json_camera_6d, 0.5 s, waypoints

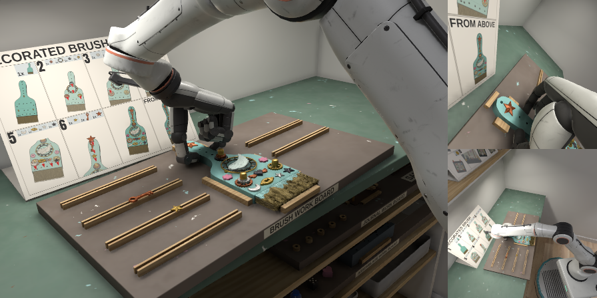R -36 21 892, 16 93 33, 72 -34 61, 18, tips 24 37 154, 25 90 156, 9 64 89, -15 60 80, -31 59 73. Base. Camera 1205, -4 -91 -41
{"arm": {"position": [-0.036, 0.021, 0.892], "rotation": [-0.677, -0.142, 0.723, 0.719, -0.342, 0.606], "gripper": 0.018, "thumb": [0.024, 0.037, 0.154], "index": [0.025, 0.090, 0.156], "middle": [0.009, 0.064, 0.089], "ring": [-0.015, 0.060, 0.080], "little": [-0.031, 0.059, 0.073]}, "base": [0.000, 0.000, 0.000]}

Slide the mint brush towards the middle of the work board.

{"arm": {"position": [-0.026, 0.015, 0.903], "rotation": [-0.667, -0.147, 0.730, 0.726, -0.347, 0.594], "gripper": 0.005, "thumb": [0.025, 0.049, 0.151], "index": [0.026, 0.084, 0.153], "middle": [0.009, 0.064, 0.089], "ring": [-0.015, 0.062, 0.079], "little": [-0.030, 0.059, 0.073]}, "base": [0.000, 0.000, 0.001]}
